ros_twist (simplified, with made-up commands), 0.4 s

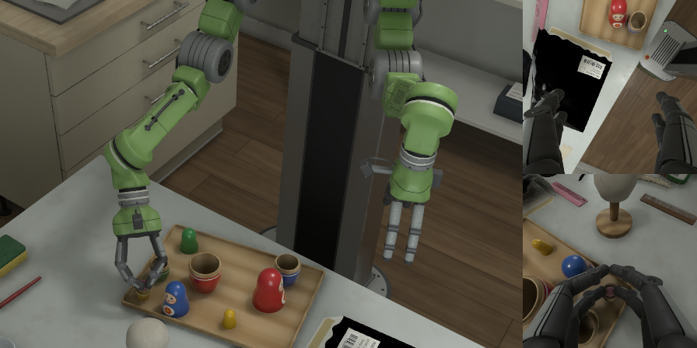R 612 5 63, 41 50 -76, 77 -63 0, 0, tips 18 -7 146, 18 7 146, -18 13 147, -18 -13 147. L 355 391 259, 5 -2 -100, -86 -50 -4, 126, tips 18 74 147, 18 -74 147, -18 -74 147, -18 74 147. Base. Camera 1352 777 1247, -63 -43 -65, -60 80 5

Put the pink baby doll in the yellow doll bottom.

right_twist: {linear: {x: 0.000, y: 0.000, z: 0.000}, angular: {x: 0.00, y: 0.00, z: 0.00}}
right_gripper: {position: 0.023}
right_thumb: {thumb_x: 0.000, thumb_y: -0.027, thumb_z: 0.003}
right_index: {index_x: 0.000, index_y: 0.031, index_z: 0.005}
right_middle: {middle_x: 0.000, middle_y: 0.025, middle_z: 0.003}
right_ring: {ring_x: 0.000, ring_y: -0.024, ring_z: 0.003}
left_twist: {linear: {x: 0.000, y: 0.000, z: 0.000}, angular: {x: 0.00, y: 0.00, z: 0.00}}
left_gripper: {position: 0.126}
left_thumb: {thumb_x: 0.000, thumb_y: 0.000, thumb_z: 0.000}
left_index: {index_x: 0.000, index_y: 0.000, index_z: 0.000}
left_middle: {middle_x: 0.000, middle_y: 0.000, middle_z: 0.000}
left_ring: {ring_x: 0.000, ring_y: 0.000, ring_z: 0.000}
cmd_vel: {linear: {x: 0.000, y: 0.000}, angular: {z: 0.000}}
